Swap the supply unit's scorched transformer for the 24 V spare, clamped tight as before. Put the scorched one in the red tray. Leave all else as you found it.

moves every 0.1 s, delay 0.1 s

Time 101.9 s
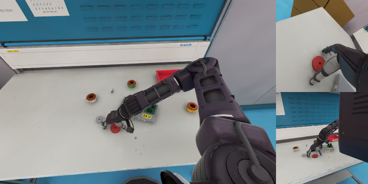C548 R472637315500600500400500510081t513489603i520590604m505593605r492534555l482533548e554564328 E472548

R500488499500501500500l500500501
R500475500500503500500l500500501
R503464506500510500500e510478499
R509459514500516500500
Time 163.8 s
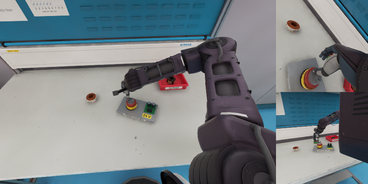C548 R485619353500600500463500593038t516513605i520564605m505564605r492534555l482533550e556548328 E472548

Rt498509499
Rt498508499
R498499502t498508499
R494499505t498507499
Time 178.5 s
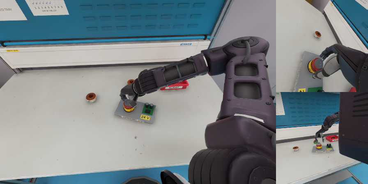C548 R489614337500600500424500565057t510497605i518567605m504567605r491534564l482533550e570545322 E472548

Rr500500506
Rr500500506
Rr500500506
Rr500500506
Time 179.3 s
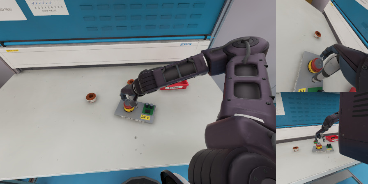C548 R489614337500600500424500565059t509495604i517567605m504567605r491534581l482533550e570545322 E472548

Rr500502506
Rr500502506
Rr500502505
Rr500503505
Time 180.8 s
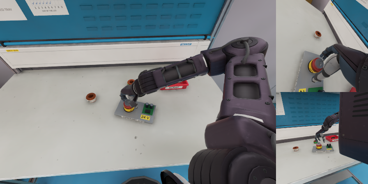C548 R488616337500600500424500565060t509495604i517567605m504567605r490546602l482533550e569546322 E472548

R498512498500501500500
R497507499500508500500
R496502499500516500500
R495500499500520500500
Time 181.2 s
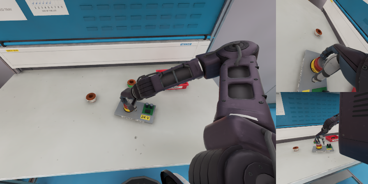C548 R487619336500600500431500573060t509495604i517567605m504567605r490546602l482533550e566549324 E472548

R495500499500521500500
R495500500500521500500r499500500e481501508
R495500500500522500500r499501500
R495500500500522500500m499501500
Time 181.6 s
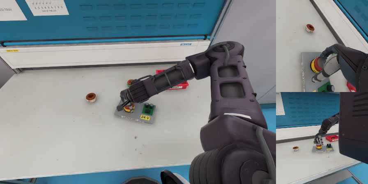C548 R486619337500600500455500589059t509495604i517567605m504567605r489546602l482533550e559551327 E472548

R496501500500521500500e477498507
R496502501500521499500m498501500e471492507
R495503501500521499500r501500500e469485507
R496503502500522500500m498500500r502499500e469485505
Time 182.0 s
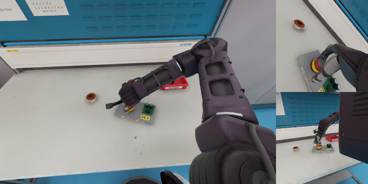C548 R484620337500600500483500599060t509495604i517567605m503568605r489546602l482533550e548548330 E472548

R496503502500520500500m499500500e470485503
R497503501500513500500r502499501e478490501
Rm501501501r501499501
R499503499500501500500m502501502r500500502
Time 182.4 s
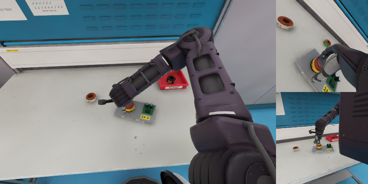C548 R484620338500600501503499600059t509495604i517567605m503567605r491545602l482533550e540543330 E472548

Rr498501501
Rm502502502r497502501
Rm502503501r496503499
Rm501503501r498502499
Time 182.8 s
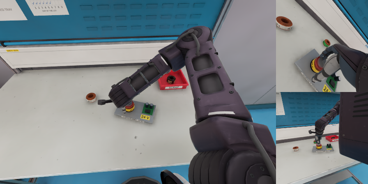C548 R484620338500600502503498600060t509495604i517567605m504567606r488547603l482533550e539543331 E472548

R499503500498504500500m500503501r501500499e495498500
R498503501498511500500m499503500e485490500
R498503502499517500500m497503500e474486498
R498504502499520500500m496503500r502499500e472485497
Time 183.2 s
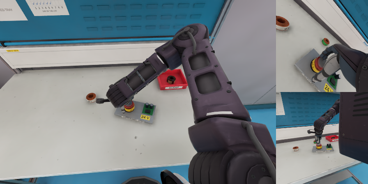C548 R483620339500600501516499599060t509495604i517567605m505568605r489547602l482533550e534540330 E472548

R498503503499521500500m494502501r502498500e475489497
R498503503499521500500r502498500e477492497
R498503503499521500500m496500502e479494497
R498503502499521501500m499500503r501499501e479494496
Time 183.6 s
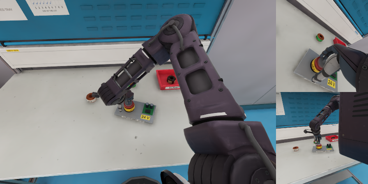C548 R483620340501600501544499590060t509495604i517567605m501568605r490545602l482533550e524535329 E472548

R499504502499521501500m501501503r500501501e477492494
R499504502499522500500m503501503r499502501e477490493
R499504502499522500500m504503502r498502500e476491492
R499504503499521501500m503504501r497502499e478493492
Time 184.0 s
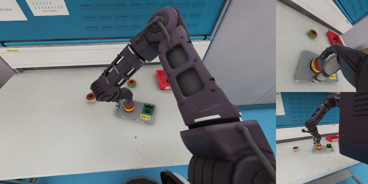C548 R482620342501600501568498574059t509495604i517567605m505566606r489547603l482533550e515531326 E472548

R499505502499517501500m501505500r498501498e486497495
Rm497506499r500499497
R500504500499503501500m493507499r502497497
Rm493506499r504495498
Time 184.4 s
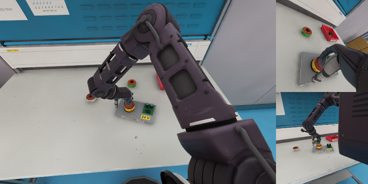C548 R482620343501600501578499563060t509495604i517567605m505568604r488548601l482533550e511530324 E472548

Rm492505501r504493500
Rm492503502r503491500
Rm495499503r502491500
Rm498496503r501494500
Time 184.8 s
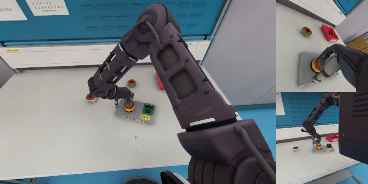C548 R482620343501600501578499563060t509495604i517567605m500569605r491543602l482533550e511530324 E472548

Rm502495503r499498500
Rm505496503r497502499
Rm507496502r496508500
R498505498m507497500r496507499
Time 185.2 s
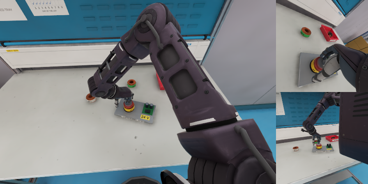C548 R482619343501600501578498562059t509495604i517567605m504567607r489544602l482533550e511530325 E472548

R498505498499497501500m505497498r499503500
R498505498499491501500m502500497r501499500
R498504497498486502500m498502497r502498500
R498502497499484502500m494503497
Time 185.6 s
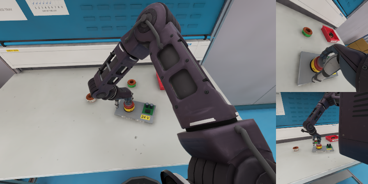C548 R482620342501600501572499569059t509495604i518568605m507566603r489547602l482533550e512529324 E472548

R499499497499484501500m493504500
R499496496499484500500m493503502r501499500
R499493496499485500500m499500503
R500489496500485500500m503498504
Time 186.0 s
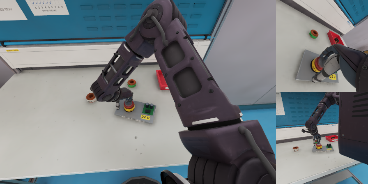C548 R482619341501600500556500583061t509495604i517568605m500570605r490546602l482533550e515526324 E472548

R500484496500488500500m506496503
R500479497500493500500m503498500r500501500e509482494
R500482499e506485495
R500490499m499501498
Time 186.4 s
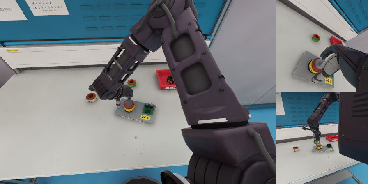C548 R482612340500600500546500589059t509495604i517568605m504567606r490546602l482533550e518520322 E472548

R499497499
hold
hold
R500500499500477500500e520502504
R500500499500454500500e550514512
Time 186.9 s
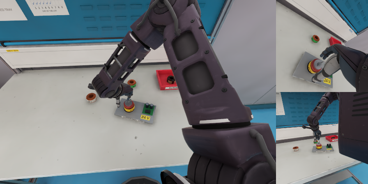C548 R482612340500600500544500590060t509495604i517568605m504568605r490546602l482533550e521520323 E472548

R500500498499442501500e573528515
R500500498500441501500e579538510
R500500499500440501500e579541501
R499499499501443501500e568538494
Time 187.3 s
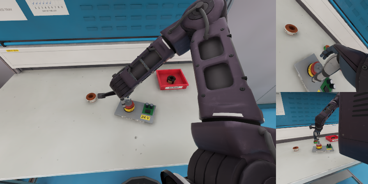C548 R482612340501600499468501595060t509495604i517568605m504568605r490546602l482533550e549533326 E472548

R500498500502462501500e542524493
hold
hold
hold
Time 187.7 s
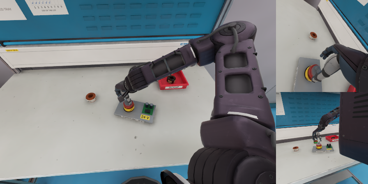C548 R482611340500600501431500572060t509495604i517568605m504568605r490546602l482533550e559538325 E472548

hold
hold
hold
R500500499
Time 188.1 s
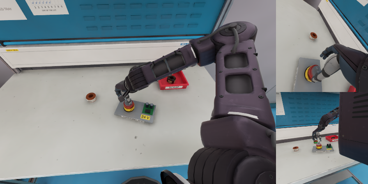C548 R482611340500600501431500573060t509495604i517568605m504568605r490546602l482533550e560538325 E472548

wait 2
R500500498499481499500e513510497
R500501498499463499500e517510495
R500500499500458500500
R499499500501462501500
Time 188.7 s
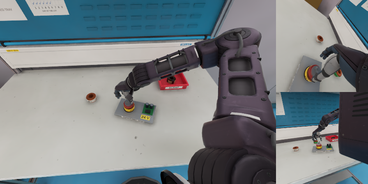C548 R482612340501600499409501542060t509495604i517568605m504568605r490546602l482533550e564540323 E472548

R498498500501466501500e501502500
R499499500500466500500
R500500499500463500500
R500500499500460501500
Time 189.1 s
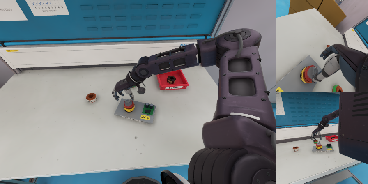C548 R482612340501600500400501496060t509495604i517568605m504568605r490546602l482533550e563544324 E472548

R499499498500455501500
R499499498500451500500
R502500499500461500500
R506501500500477500500
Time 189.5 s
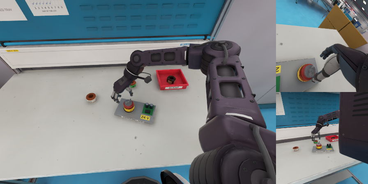C548 R483612340500600500420500440060t509495604i517568605m504568605r490546602l482533550e557551327 E472548

R512502502500487500500
R516502503500488500500
R518503504500488500500
R517503504500488500500
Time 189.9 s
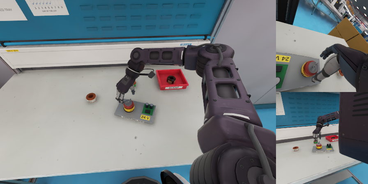C548 R488613342500600500432500427060t509495604i517568605m504568605r490546602l482533550e557553328 E472548

R514502503500489500500
R510501501501491499500e500498501
R506501500501495499500e500497501
R503500500e500498499
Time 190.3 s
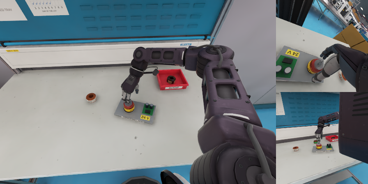C548 R493614343500600500441500419060t509495604i517568605m504568605r490546602l482533550e557554327 E472548

Re500500500
hold
hold
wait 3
R499499498
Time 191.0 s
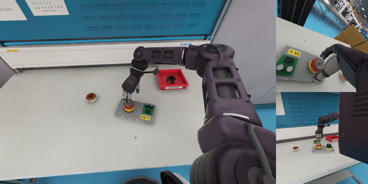C548 R493614343500600500441500419060t509495604i517568605m504568605r490546602l482533550e557553327 E472548

hold
R499499499
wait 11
R500505499
R500510499
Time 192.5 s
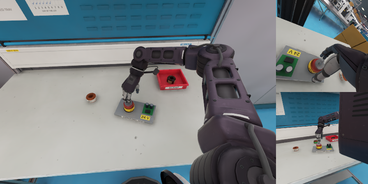C548 R493614343500600500441500419060t509495604i517568605m504568605r490546602l482533550e557553328 E472548

R500513499
R500512499500501500500
R500508498500508500500
R500503496500516500500
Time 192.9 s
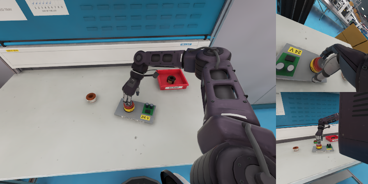C548 R493619343500600500438500421060t509495604i517568605m504568605r490546602l482533550e557556327 E472548

R500500494500520500500e518495494
R500499494500522500500r499500500
R499499494500522500500r499499501
R499499495500521500500
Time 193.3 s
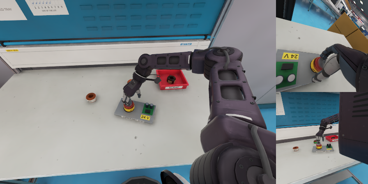C548 R493619341500600500418500443060t509495604i517568605m504568605r489546602l482533550e564554325 E472548

R498500495501521500500m499500500
R498501495501521500500
R498502495500521500500m497500501r501500499
R498503496499521500500m496501501r502500498
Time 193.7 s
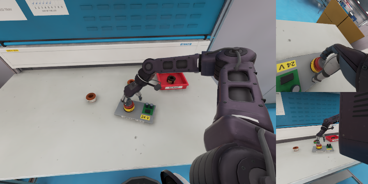C548 R493619340500600501405500468060t509495604i517568605m505567605r488547603l482533550e569553322 E472548

R497504496499522500500m494501500r503499497e508492495
R497504496500521500500m493501500r503498498
R498503496500514500500m495500499r503499500
Rm496501500r502500502
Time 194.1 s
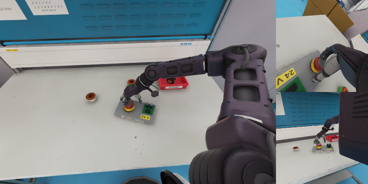C548 R492619339499600501400499493060t509495604i517568605m502567605r490545600l482533550e572549321 E472548

Rm497502500r501500503
Rm498503500r499500503
Rm500503500r497502503
Rm501504500r496505503
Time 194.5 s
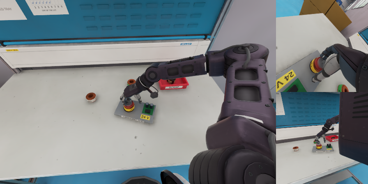C548 R492619338499600501400499494060t509495604i517568605m502568605r490544603l482533550e572549321 E472548

Rm503503500r495507502
R499503499499504499500m503502501r496507500
R498502498499512499500m502499501r499508499e502500499
R497502497500518499500m500497502r503500498
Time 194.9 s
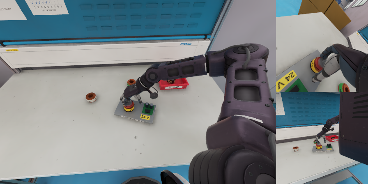C548 R491619338499600500400499502060t509495604i517568605m505569605r486551603l482533550e572549320 E472548

R497502497500521499500m499497502r504496499
R497502497500521499500m497497502r504491498
R497503497499522498500m495497501r504488498
R497503497499522499500m493499499r504488497
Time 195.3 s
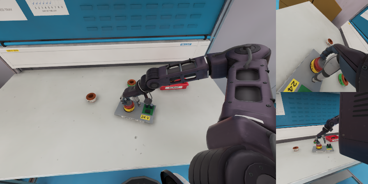C548 R490619337499600501404499530059t509495604i518567605m506566607r488551604l482533550e573550320 E472548

R497504497499523499500m493500498r504487496
R498504498499519499500m493501496
R499503498m493502496r504489496
Rm493502496
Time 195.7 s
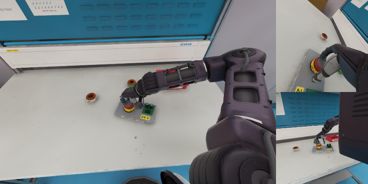C548 R489619337500600501413499550060t509495604i518568605m507568605r488549604l482533550e572552321 E472548

R500503499500502500500m493501498
Rm493500499
R500502499499502500500m493499501
Rm493498502
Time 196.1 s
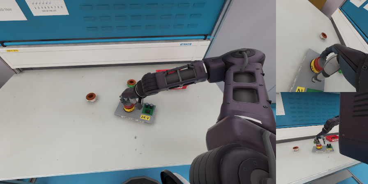C548 R489620337500600501414499550060t509495604i518567605m507568604r488549604l482533550e572553320 E472548

Rm493498502
Rm493497501
R500503498499506499500
R501503498499510499500m493497500
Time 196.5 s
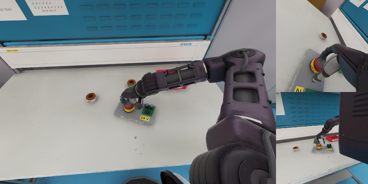C548 R489620337499600501415499552059t509495604i518567605m507567606r490547604l482533550e572553321 E472548

R500504498499513499500m493498499
R500504498499513499500
R499505498499514499500m493498498
R499505498499513499500m493498497
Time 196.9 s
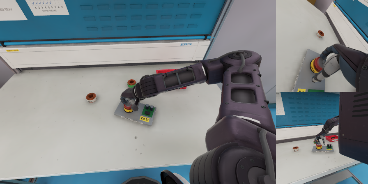C548 R488620336499600501424499565060t509495604i518567605m507568606r489548604l482533550e571555321 E472548

R500505499499509499500m494498497
R501505499499505499500
Rm494498499
Rm493498500
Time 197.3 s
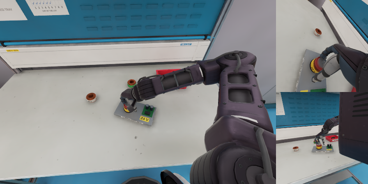C548 R488620336499600501428499569060t509495604i518567605m507568604r489548604l482533550e570555322 E472548

Rm493498501
Rm493498501
Rm493498501
R501505498499504499500
R501505497499508499500
